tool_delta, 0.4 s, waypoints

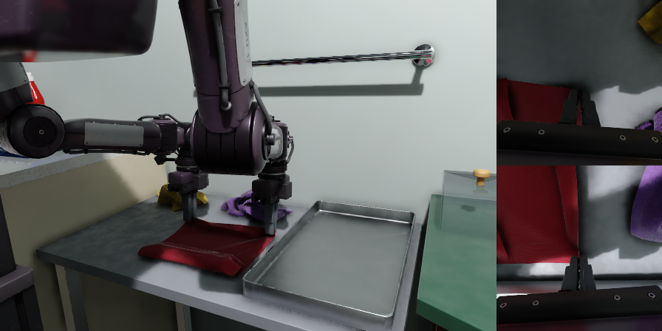R 38 356 798, -5 99 -10, 47 11 88, 2. L -168 356 895, -6 99 -9, 47 10 87, 7. Base. Camera 1104, -1 25 97, 100 4 0

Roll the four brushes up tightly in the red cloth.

R500498508500500500528 L500499508500500500524 B500500500
